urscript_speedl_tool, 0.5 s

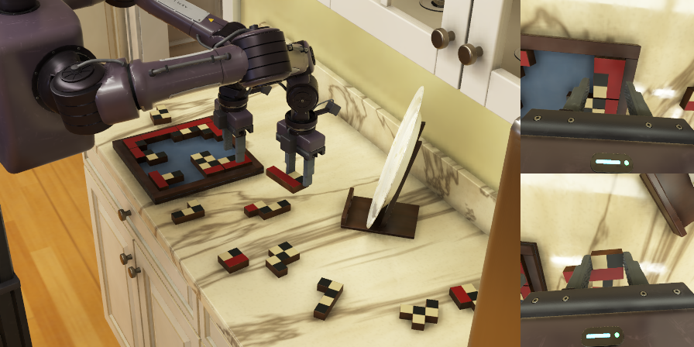R 89 1019 1525, 0 100 0, 63 0 -78, 46. L -60 1040 1658, 0 100 0, 48 0 -88, 52. Base. Camera 1096, 0 55 83, 100 0 0

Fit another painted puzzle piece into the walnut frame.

speedl(in_tool([-0.124, -0.224, 0.000, -0.01, -0.01, -1.34]), a=5) # right
rq_move(171) # right
speedl(in_tool([-0.056, -0.239, -0.039, 0.00, 0.01, 0.11]), a=5) # left
rq_move(122) # left
set_base([0.000, 0.000, 0.000])
